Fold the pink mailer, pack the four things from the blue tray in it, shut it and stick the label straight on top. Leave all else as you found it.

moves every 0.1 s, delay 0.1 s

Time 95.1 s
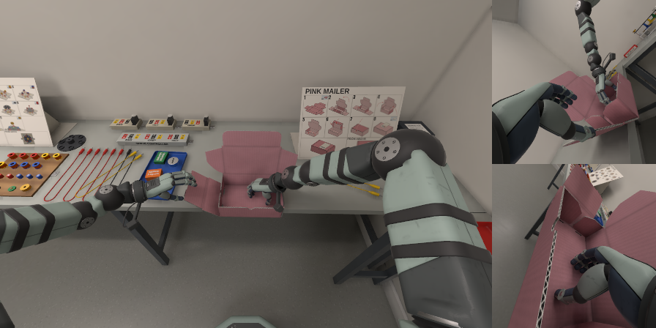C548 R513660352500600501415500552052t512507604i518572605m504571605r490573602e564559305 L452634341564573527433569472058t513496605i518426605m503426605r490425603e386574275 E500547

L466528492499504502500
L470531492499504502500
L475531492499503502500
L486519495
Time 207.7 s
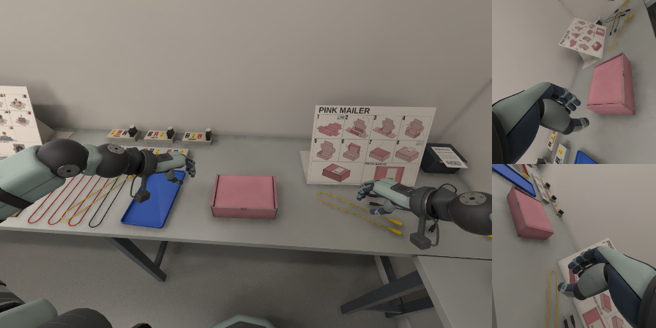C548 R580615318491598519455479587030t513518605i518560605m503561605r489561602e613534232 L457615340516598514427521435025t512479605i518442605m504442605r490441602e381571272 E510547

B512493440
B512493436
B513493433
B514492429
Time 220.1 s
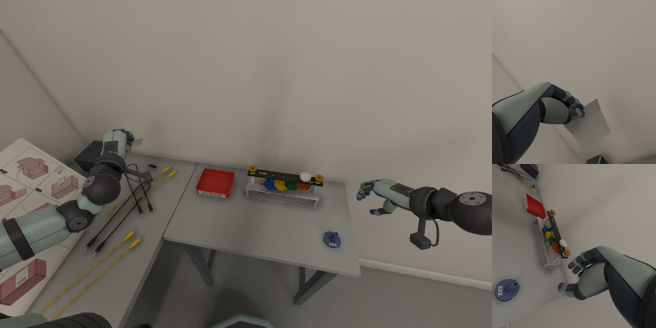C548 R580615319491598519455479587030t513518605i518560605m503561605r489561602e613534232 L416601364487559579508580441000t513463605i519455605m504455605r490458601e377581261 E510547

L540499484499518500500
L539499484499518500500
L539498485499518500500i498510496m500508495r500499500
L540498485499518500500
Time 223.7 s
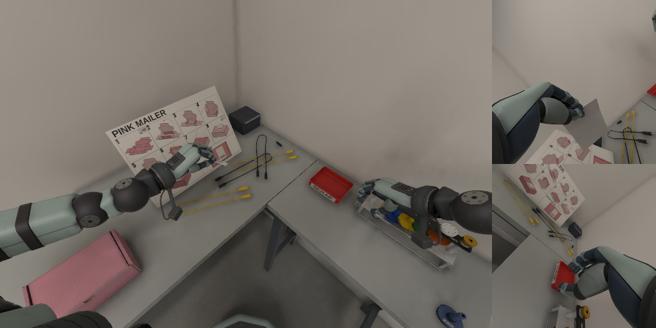C548 R580614318491598519455479587030t513518605i518560605m503561605r489561602e613534229 L477599342552564556456577453000t513463604i518455605m504456605r490457601e382577274 E510547

B484507584
B484507583
B483506582
B484506581
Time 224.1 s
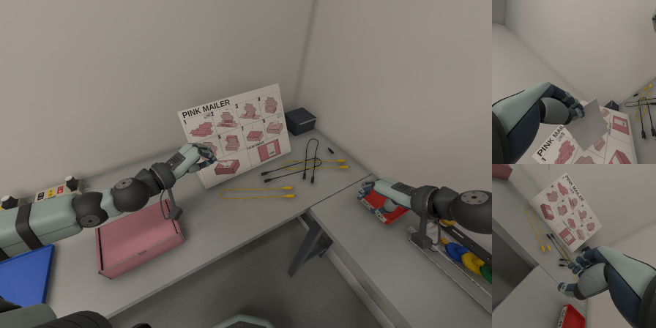C548 R580614318491598519455479587030t513518605i518560605m503561605r489561602e614534228 L477599342552564556456577453000t513463604i518455605m504456605r490457601e382577274 E510547

B484506579
B485506576
B485506574
B486506572
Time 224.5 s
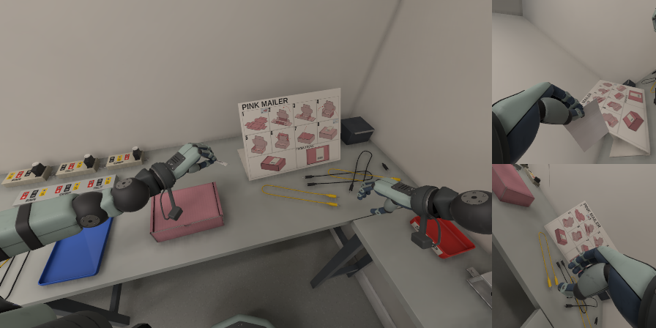C548 R580614318491598519455479587030t513518605i518560605m503561605r489561602e613534229 L477599342552564556456577453000t513463604i518455605m504456605r490457601e382577274 E510547

B487505567
B488505563
B488504559
B489504555
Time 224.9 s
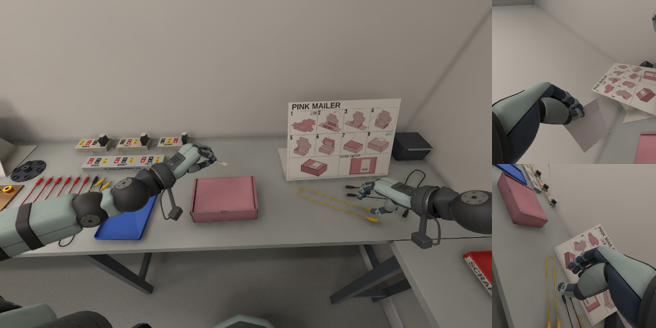C548 R580614318491598519455479587030t513518605i518560605m503561605r489561602e613534230 L477599342552564556456577453000t513463604i518455605m504456605r490457601e381577273 E510547

B491504548
B492504542
B493503537
B494503530
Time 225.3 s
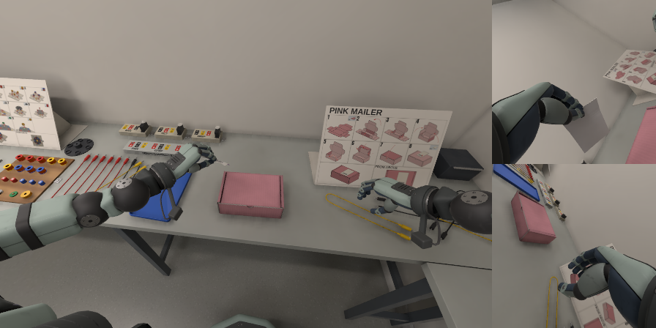C548 R580614319491598519455479587030t513518605i518560605m503561605r489561602e613534231 L477599342552564556456577453000t513463604i518455605m504456605r490457601e381577272 E510547

B495502524
Lt501486495 B496501519
B498501512
hold
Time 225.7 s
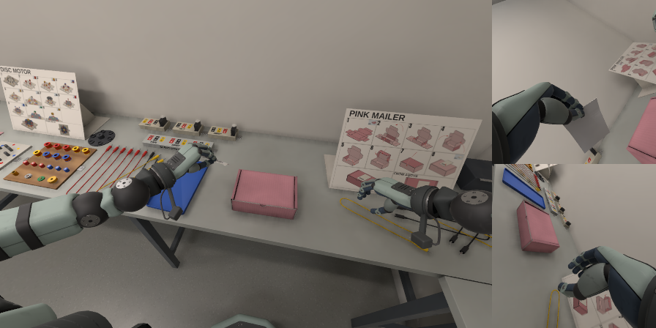C548 R580614319491598519455479587030t513518605i518560605m503561605r489561602e613534232 L477599342552564556456577453000t513463605i517455605m504456605r490457601e380577271 E510547

hold
hold
hold
hold
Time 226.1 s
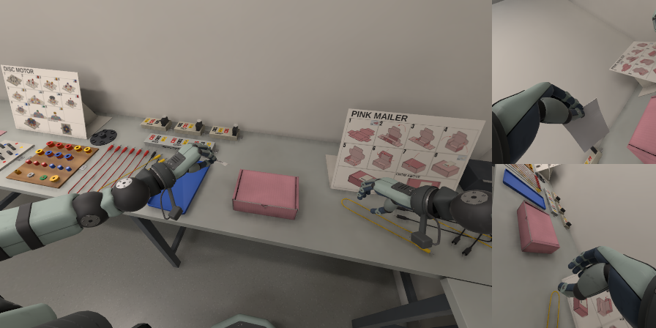C548 R580614318491598519455479587030t513518605i518560605m503561605r489561602e612534232 L477599342552564556456577453000t513463605i518455605m504456605r490457601e379577270 E510547

hold
hold
hold
L521508503501499499500
L542516506502499498500
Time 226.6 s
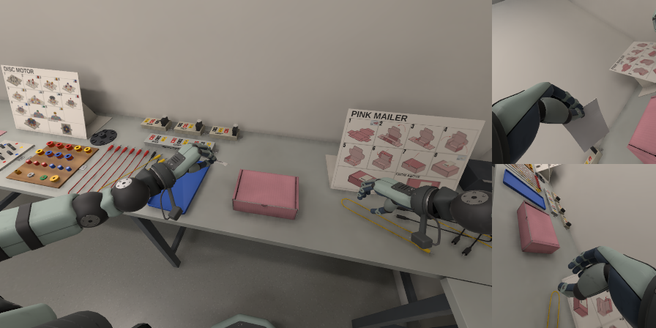C548 R580614318491598519455479587030t513518605i518560605m503561605r489561602e612534232 L477599342552564556456577453000t513463605i518455605m504456605r490457601e380577270 E510547

L550521508502499498500
L551521508503498498500
L549520506503498497500
L548519505503498497500e553529541
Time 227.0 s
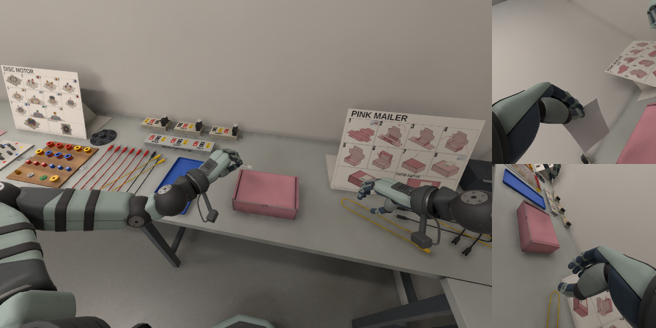C548 R579614318491598519455479587030t513518605i518560605m503561605r489561602e612534231 L497607346553561559459579455000t513463605i518455605m504456605r490456601e396577295 E510547

L547520505503498498500e554531532
R497500501500499500500 L543522504502498498500e551530523
R486507512498495498500 L527525501501499498500e535528511
R473515524496491497500 L511528496
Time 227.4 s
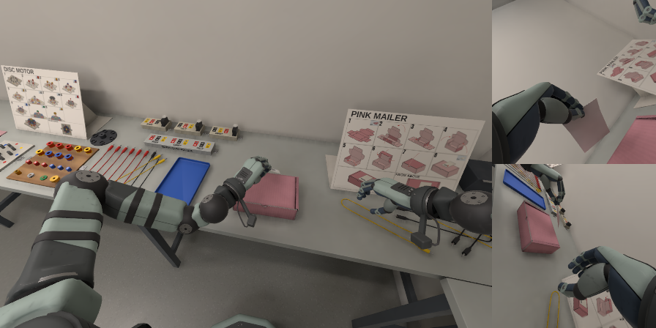C548 R579614319491598519454479586030t513518605i518560605m503561605r489561602e612534232 L518617349553557563463582457000t513463605i518455605m504456605r490456601e419590310 E510547

R464518530496490497500 L500526491
R463518531496489496500 L496523486
R465517529496489496500 L496522484
R465517528496489497500 L498522485
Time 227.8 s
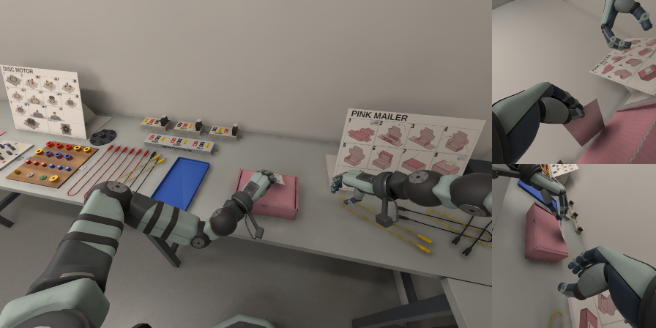C548 R566622331494599511441488580030t513518605i518560605m503561605r489561602e604534254 L520628345553556563464583457000t513463605i518455605m504456605r490456601e425600309 E510547

R466518528496489497500 L499520488
R465518529496490497500 L499518491
R465516527497492498500 L499515494e502515493
R464513524498494498500 L499513495e500514493
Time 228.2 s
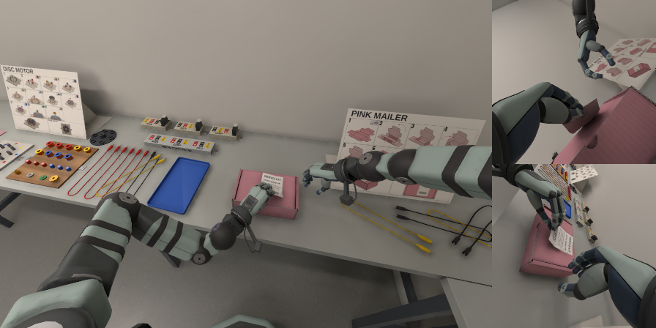C548 R551630344498600503428496569030t513518605i518560605m503561605r489561602e590539274 L520638341553556563464583457000t513463605i518455605m504456605r490456601e427607307 E510547

R465510520499497499500 L499507497e500508496
R465508518
R465507517
R467507516
